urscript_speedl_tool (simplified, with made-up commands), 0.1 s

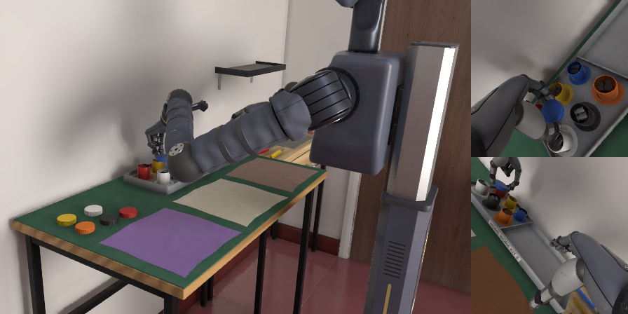R 63 419 1584, -29 96 2, -95 -29 7, 96, tips 15 -12 123, 21 106 124, 4 106 125, -13 107 122, -28 104 102. L -204 452 1370, 1 100 0, 67 0 -75, 37, tips 15 -20 124, 23 -72 125, 5 -72 125, -10 -43 56, -22 -42 51. Base. Camera 541, 2 31 95, 100 -5 0

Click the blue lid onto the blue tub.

right: speedl(in_tool([0.000, 0.000, 0.000, 0.00, 0.00, 0.00]), a=5)
right: rq_move(0)
right: set_thumb([0.000, 0.000, 0.000])
right: set_index([0.000, 0.000, 0.000])
right: set_middle([0.000, 0.000, 0.000])
right: set_ring([0.000, 0.000, 0.000])
right: set_little([0.000, 0.000, 0.000])
left: speedl(in_tool([0.111, -0.107, -0.005, 0.00, 0.00, 0.00]), a=5)
left: rq_move(196)
left: set_thumb([0.000, 0.000, 0.000])
left: set_index([0.000, 0.000, 0.000])
left: set_middle([0.000, 0.000, 0.000])
left: set_ring([0.000, 0.000, 0.000])
left: set_little([0.000, 0.000, 0.000])
set_base([0.000, 0.000, 0.00])
